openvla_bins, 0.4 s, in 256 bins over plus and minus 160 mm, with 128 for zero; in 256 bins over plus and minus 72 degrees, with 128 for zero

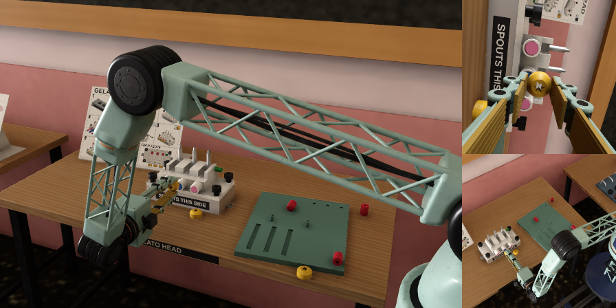R -193 107 1404, 39 -36 85, 1 -92 -40, 38. Base. Camera 765, 2 -92 -40

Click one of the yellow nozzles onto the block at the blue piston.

132 137 143 128 128 128 42 128 128 128
